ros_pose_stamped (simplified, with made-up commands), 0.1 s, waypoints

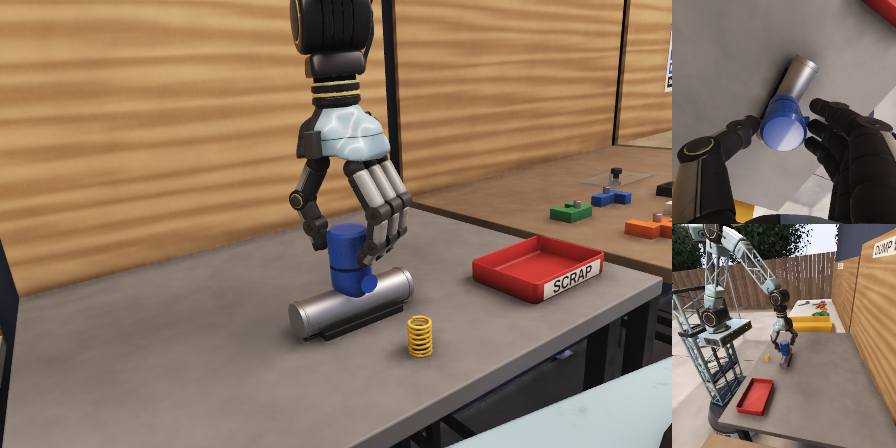R 585 -9 120, 0 0 -100, -82 -57 0, 65, tips 0 -46 176, 30 42 178, 0 43 178, -30 43 178. Camera 28 210 329, 90 -33 -30, -37 -93 -9
pose: {position: {x: 0.5847, y: -0.0091, z: 0.1201}, orientation: {x: -0.887, y: 0.462, z: 0.000, w: 0.001}}
gripper: {position: 0.0653}
thumb: {thumb_x: 0.0000, thumb_y: -0.0455, thumb_z: 0.1757}
index: {index_x: 0.0303, index_y: 0.0418, index_z: 0.1784}
middle: {middle_x: 0.0000, middle_y: 0.0431, middle_z: 0.1779}
ring: {ring_x: -0.0303, ring_y: 0.0427, ring_z: 0.1783}

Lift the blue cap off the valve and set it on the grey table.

pose: {position: {x: 0.5856, y: -0.0096, z: 0.1203}, orientation: {x: -0.822, y: 0.570, z: 0.000, w: 0.001}}
gripper: {position: 0.0648}
thumb: {thumb_x: 0.0000, thumb_y: -0.0458, thumb_z: 0.1756}
index: {index_x: 0.0303, index_y: 0.0421, index_z: 0.1785}
middle: {middle_x: 0.0000, middle_y: 0.0427, middle_z: 0.1779}
ring: {ring_x: -0.0303, ring_y: 0.0430, ring_z: 0.1785}
